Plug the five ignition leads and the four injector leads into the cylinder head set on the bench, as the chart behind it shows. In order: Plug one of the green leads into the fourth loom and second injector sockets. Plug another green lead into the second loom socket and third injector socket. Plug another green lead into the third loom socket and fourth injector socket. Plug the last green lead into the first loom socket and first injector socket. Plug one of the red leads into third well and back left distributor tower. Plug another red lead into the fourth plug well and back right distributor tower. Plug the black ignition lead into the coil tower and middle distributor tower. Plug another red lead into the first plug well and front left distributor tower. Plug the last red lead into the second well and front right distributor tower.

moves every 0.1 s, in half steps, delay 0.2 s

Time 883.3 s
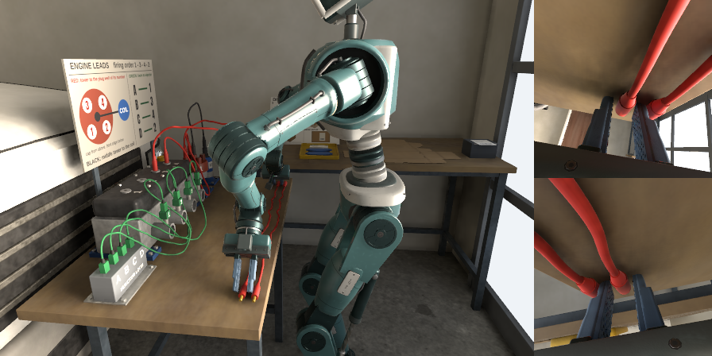C518 R510625614509571570401500512015e524536627 L486625422491570430599500487017e489537404

hold
hold
R496474498494504505500 L496474501508496503500
R490444498488510510500 L493446504516490507500
R486420499483516517500 L490422506522486510500e525438447
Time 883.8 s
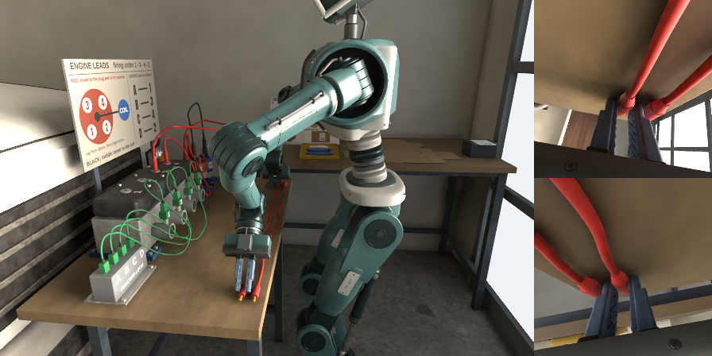C518 R510623614509572569401499513013e525534628 L485623423491572431599501488014e490535403

R483406499480518520500e560432543 L487410506523484512500
R480402498477518522500 L484404509526482512500
R478404495477520522500 L481404511529482512500
R474412494479520521500 L475412516529482512500
R468422490479520521500 L466420521527482513500
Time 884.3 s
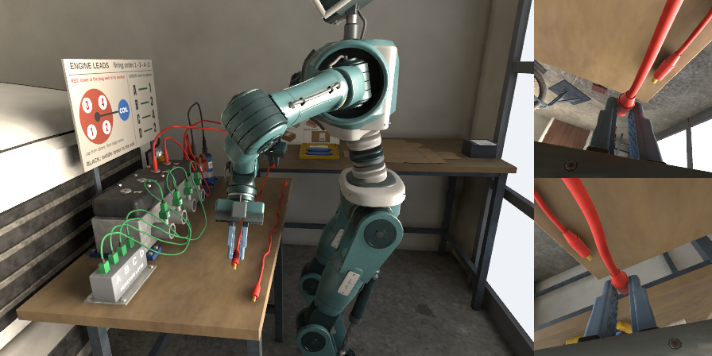C518 R505599613504585552406485530013e541519639 L481599425491585449599513504014e501519388

R460436487477520522500 L457432529529482515500
R454446484477520522500 L449442536530482514500
R449456480477520522500 L441452542530482514500
R444464477477520522500 L435460547529482515500
R441468474475518524500 L432464553529484515500
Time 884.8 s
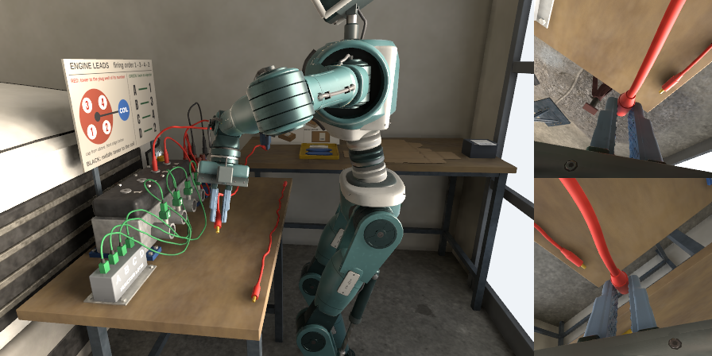C518 R494582609493594534417476551013e550514641 L470582433486595471594521526014e508513383

R441470474475518524500 L429466553530484514500e480488514
R441470474477520522500 L431466551530482514500e479486515
R441470474477520522500 L431466551530482514500
R439470475475518524500 L429464553530482514500
R439468475475518524500 L429464553530482514500
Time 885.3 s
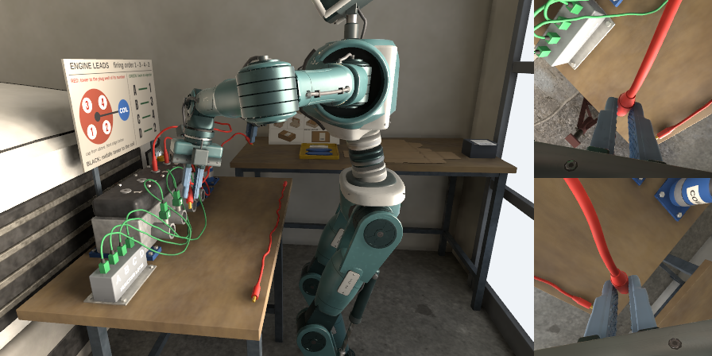C518 R479573602478596516434473570013e548512640 L451572447477597494586523546014e502510386

R439468475477520522500 L429464553529484515500
R439468475477520522500e485494497 L431464551529484515500
R439468475475518524500e488494495 L431462551530482517500
R439468475475518524500e486494496 L429462550531482515500
R439468475477520522500 L429464550530482514500
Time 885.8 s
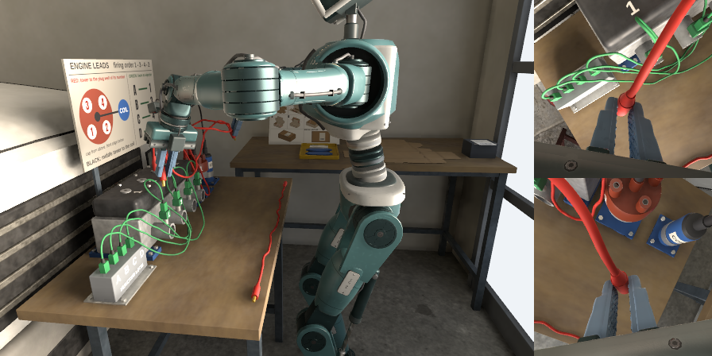C518 R462565595459591500453479586013e544511640 L432562461464592515574518565014e496509391

R439470475477520522500 L429468550529482515500e474500525
R439482478477518522500 L431482549527484513500e474504525
R441498480480516523500 L434498546527486513500e474512528
R440524483482516518500 L440524541523486512500
R444544484485514516500 L448542534519488510500
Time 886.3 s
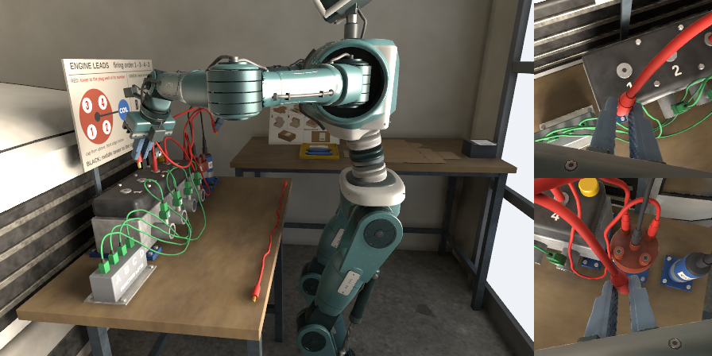C518 R446559589441580491472490595013e539511638 L414556474449580531561507579014e489511398

R452554491488510513500 L458554528515492508500
R462560493491508511500 L467558520511494507500
R468558493492506509500 L473558518510494505500
R472550495495506507500e477518488 L478552514508494503500
R485530497497504503500 L487532509
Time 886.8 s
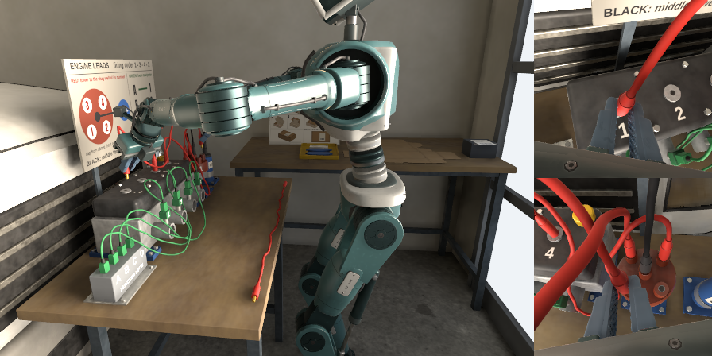C518 R434573586432572488481499598013e531519635 L402569481442572537554500584014e484520405

R496510498498500501500
hold
hold
hold
hold
